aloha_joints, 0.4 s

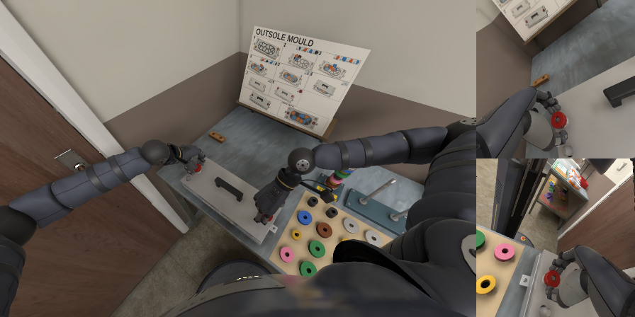R joints 81 64 -113 130 101 -47 -64, 282 -161 83, 0 0 -100, -43 90 -1, 26, tips 14 25 124, 24 67 126, 7 67 125, -10 42 56, -22 41 51. L joints 62 36 -80 103 49 -55 31, 533 50 86, 0 0 -100, -76 65 0, 39, tips 15 -20 125, 24 -74 126, 6 -74 126, -10 -40 66, -21 -39 59. Torso joints 726. Base. Head -14 52. Camera 123 -18 630, 60 -15 -79, -25 -97 0
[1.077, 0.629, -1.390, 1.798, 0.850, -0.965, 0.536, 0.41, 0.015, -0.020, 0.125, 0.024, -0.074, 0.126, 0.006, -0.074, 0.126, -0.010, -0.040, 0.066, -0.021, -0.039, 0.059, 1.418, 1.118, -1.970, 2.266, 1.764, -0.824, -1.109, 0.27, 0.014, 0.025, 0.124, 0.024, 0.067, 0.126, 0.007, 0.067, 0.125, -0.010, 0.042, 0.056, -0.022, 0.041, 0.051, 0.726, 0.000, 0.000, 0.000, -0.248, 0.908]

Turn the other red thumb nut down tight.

[1.020, 0.578, -1.354, 1.843, 0.614, -1.160, 0.899, 0.41, 0.016, -0.020, 0.125, 0.024, -0.073, 0.126, 0.006, -0.074, 0.125, -0.010, -0.040, 0.066, -0.021, -0.039, 0.059, 1.380, 1.236, -1.987, 2.375, 1.462, -0.646, -0.633, 0.12, 0.016, 0.037, 0.121, 0.023, 0.061, 0.124, 0.007, 0.062, 0.123, -0.011, 0.043, 0.056, -0.021, 0.041, 0.051, 0.726, 0.000, 0.000, 0.000, -0.247, 0.908]
